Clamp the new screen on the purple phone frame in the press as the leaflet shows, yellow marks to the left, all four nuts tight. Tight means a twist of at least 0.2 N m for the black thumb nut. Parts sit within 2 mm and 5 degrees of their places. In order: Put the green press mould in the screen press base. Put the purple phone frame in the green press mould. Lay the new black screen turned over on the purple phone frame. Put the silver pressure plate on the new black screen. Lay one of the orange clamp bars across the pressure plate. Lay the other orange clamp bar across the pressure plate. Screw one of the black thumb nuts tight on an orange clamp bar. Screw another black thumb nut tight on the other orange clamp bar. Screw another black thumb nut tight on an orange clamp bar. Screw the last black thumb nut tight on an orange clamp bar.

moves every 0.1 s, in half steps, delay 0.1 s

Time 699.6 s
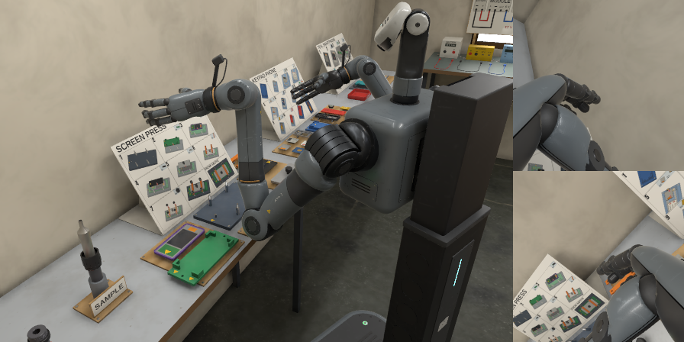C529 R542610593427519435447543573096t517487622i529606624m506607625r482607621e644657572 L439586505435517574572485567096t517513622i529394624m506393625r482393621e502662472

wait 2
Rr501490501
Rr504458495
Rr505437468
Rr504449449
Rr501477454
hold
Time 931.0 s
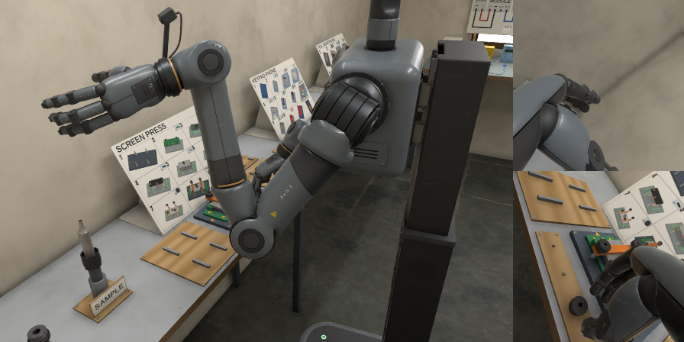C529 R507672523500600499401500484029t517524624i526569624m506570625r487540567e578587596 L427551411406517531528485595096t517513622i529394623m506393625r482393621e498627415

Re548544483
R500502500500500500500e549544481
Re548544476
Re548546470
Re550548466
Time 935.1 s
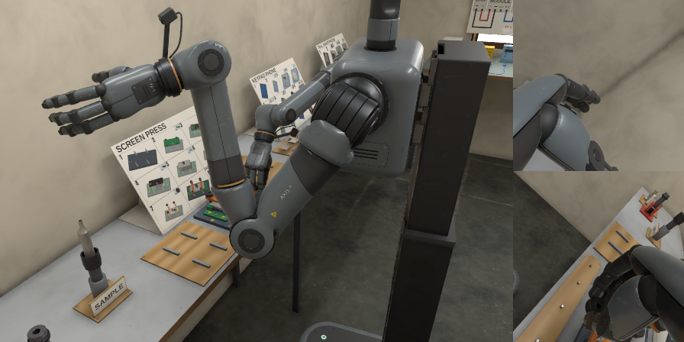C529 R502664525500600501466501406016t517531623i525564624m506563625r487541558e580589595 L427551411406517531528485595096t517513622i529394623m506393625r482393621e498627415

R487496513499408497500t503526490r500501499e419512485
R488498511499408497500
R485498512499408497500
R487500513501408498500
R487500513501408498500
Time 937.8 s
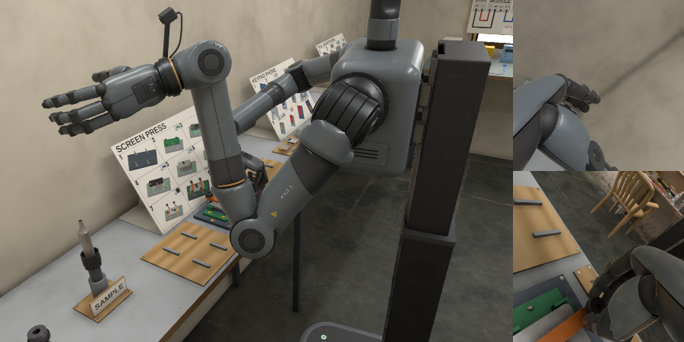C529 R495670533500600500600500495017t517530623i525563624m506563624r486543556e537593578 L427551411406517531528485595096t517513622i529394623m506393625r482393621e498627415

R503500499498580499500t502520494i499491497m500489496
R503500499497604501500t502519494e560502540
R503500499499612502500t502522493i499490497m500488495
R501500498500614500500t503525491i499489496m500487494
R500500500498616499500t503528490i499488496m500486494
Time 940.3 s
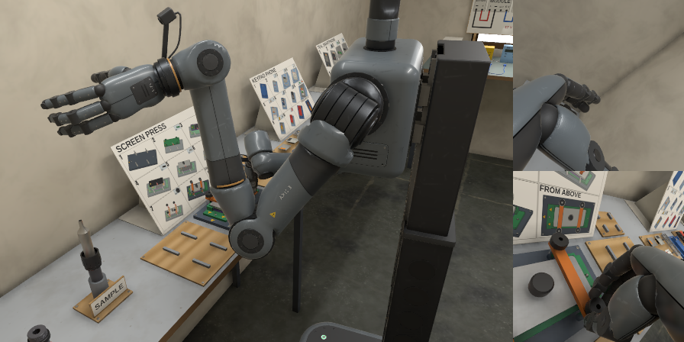C529 R494670533499600499496501600016t516530624i525563624m506563625r486543556e581641529 L427551411406517531528485595096t517513622i529394623m506393625r482393621e498626415

Rt503519494i499492498m500490496
R502500501500498500500t501509498i500496499m500495498 L501500498
R500500500500496500500t499500500i500499500m500501500
R500502500500482500500t499499500i500501500e509498522 L500500500
R502502501500464500500t499499500i500501500m500502500
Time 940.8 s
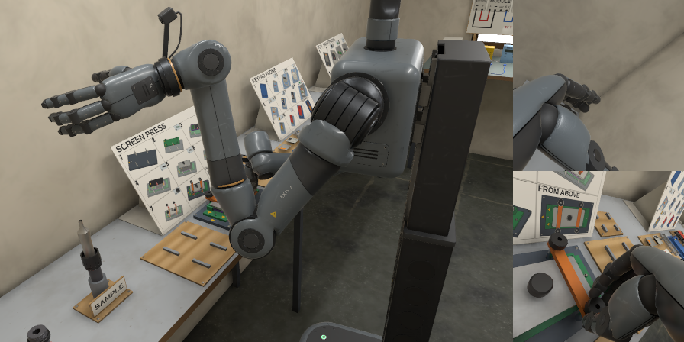C529 R494670533499600500494500600019t517528624i525564625m506564625r486543556e582641531 L427551411406517531528485595096t517513622i529394623m506393625r482393621e498627415

R502500501498438499500t499499500i500502500m500502500
R500500500498412499500t499497500i500504500m500504500e556480591
R502500501500398500500t499497499
R502500501500394500500i500501500
R503500499499392502500t500499500r500498504e547436615
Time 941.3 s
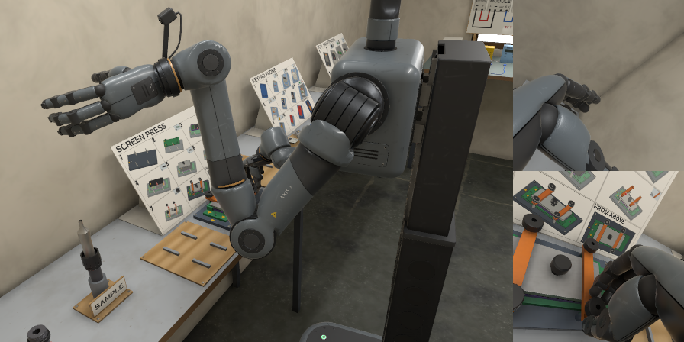C529 R494670533500600499436500577026t516525624i525568625m506568625r486543556e593637548 L427551411406517531528485595096t517513622i529394623m506393625r482393621e498627415

R501498498497394501500r500499505 L500500500
R500498500498394499500t501501500i500501500r500500506
R500498500497394501500i500501500r500499506e485396611
R500498500497396501500r500499505
R499496502498400499500r500499504
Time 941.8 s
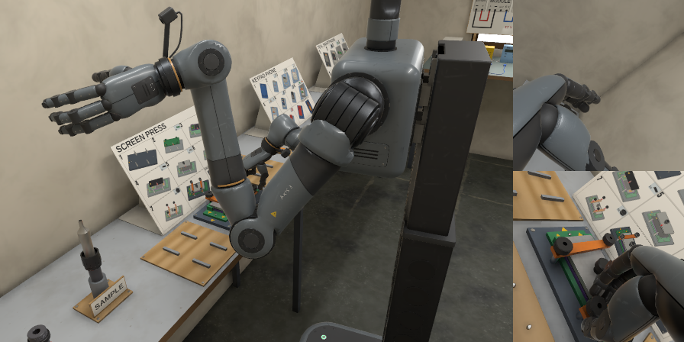C529 R495670532500600500403501476027t517525624i525568625m506568625r487541564e595609584 L427551411406517531528485595096t517513622i529394623m506393625r482393621e498627415

R499496504498406499500
R499498504497410501500
R499498504498412499500e425446521
R497496501499410497500
R499496497498404499500
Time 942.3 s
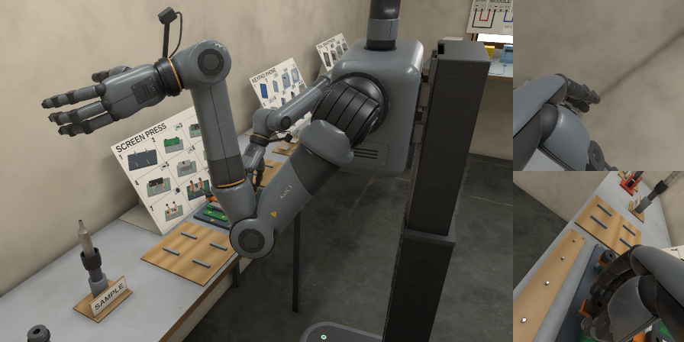C529 R495670533500600501449501414027t517525623i525569625m506568625r487541567e579591594 L427551411406517531528485595096t517513622i529394623m506393625r482393621e498627415

R499496497498398499500
R497498497499396497500
R497498497499394497500
R499498497499392497500
R498498499501392498500
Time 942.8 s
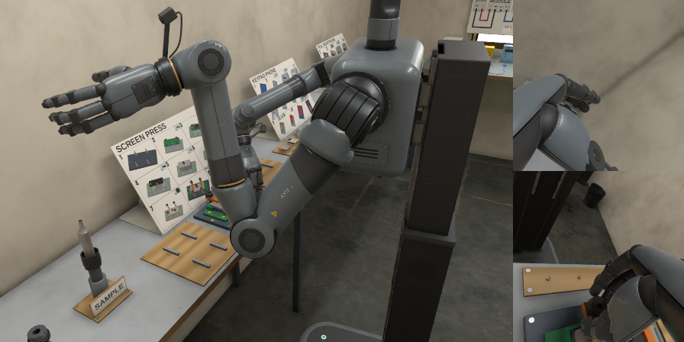C529 R495670533500600499550500413027t517525623i525569625m506568625r487541567e553595587 L427551411406517531528485595096t517513622i529394623m506393625r482393621e498627415

R498498499503394499500
R499498497502394501500e429492461
R499498497502398501500
R498498499503432499500
hold
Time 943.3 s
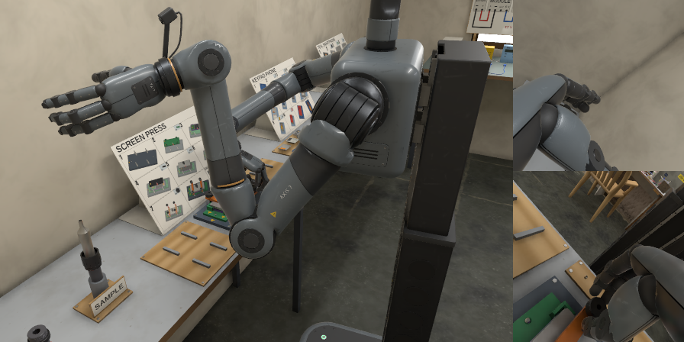C529 R495670533499600499599500485027t517525623i525569625m506568625r487541567e539594580 L427551411406517531528485595096t517513622i529394623m506393625r482393621e498627415

hold
hold
Rt500502500i500498500m500497500
R499498497500504500500t500505500i500495500m500495500
R501498498500520500500m500495500
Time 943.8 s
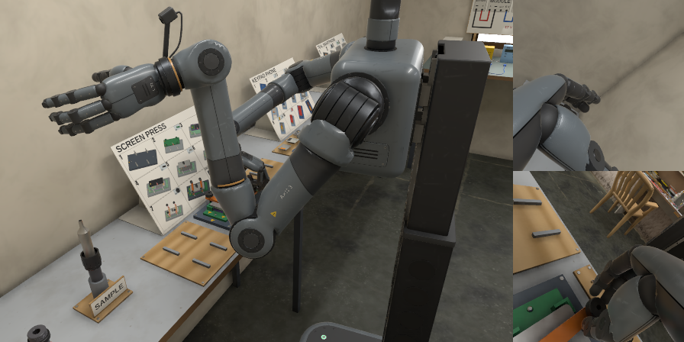C529 R495670533500600500600500495026t517525623i525568625m506568625r487541567e537594578 L427551411406517531528485595096t517513622i529394623m506393625r482393621e498627415

R502500501500542500500t500504500i500495500m500496500
R501500503500570500500t500505499i500498499m500498499
R502500501498594499500t502516495i499493497m500493496r500500497
R502500501498604499500t504525491i499489496m500489495e565498539
R502500501500606500500t504522492i499490497m500490496r500500497
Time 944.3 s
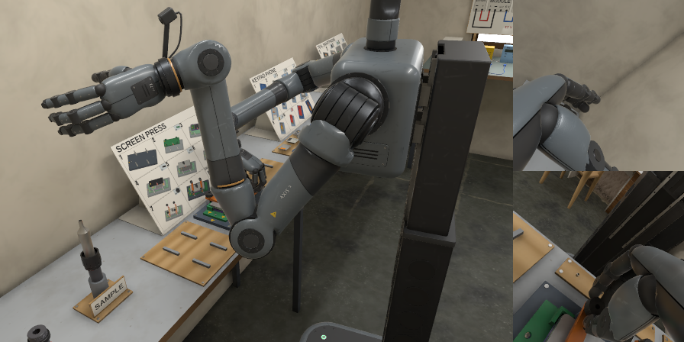C529 R495670533501600500579499438018t516529623i525564624m506563624r487541565e548595585 L427551411406517531528485595096t517513622i529394623m506393625r482393621e498627415

R503500499499604502500t504523492i499489497m500489496r500500497
R503498499499604502500t504522493r500500497
R503500499499606502500r500500497e586482532
R500500500499606502500t504521493m500490496r500500497
R500500500499600502500t504519494i499490497e582494513
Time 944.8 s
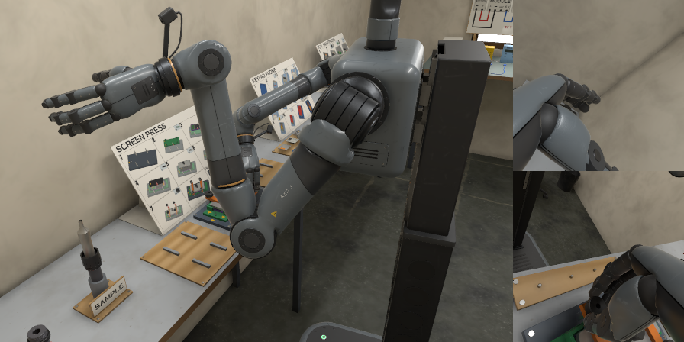C529 R495670532501600500490501400017t516530623i525564624m506563624r487541560e571591594 L427551411406517531528485595096t517513622i529394623m506393625r482393621e498627415

R502502501499596502500t503517495i499491498m500491497r500501497e583518499
R500500500499592502500m500492497
R501500498499590502500t503516495e580564470
R501502496499594502500t503515496i499491497m500492497r500501499
R501502498501600503500i499492497m500493497
